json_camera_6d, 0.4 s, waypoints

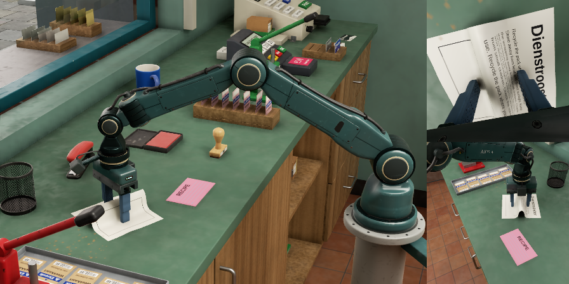R -219 157 1609, -1 91 41, -66 -31 69, 54. Camera 1718, 1 -91 -41
{"arm": {"position": [-0.219, 0.157, 1.609], "rotation": [-0.755, 0.262, -0.602, -0.656, -0.315, 0.686], "gripper": 0.054}}

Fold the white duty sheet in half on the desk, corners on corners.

{"arm": {"position": [-0.219, 0.155, 1.608], "rotation": [-0.751, 0.264, -0.606, -0.661, -0.309, 0.684], "gripper": 0.044}}
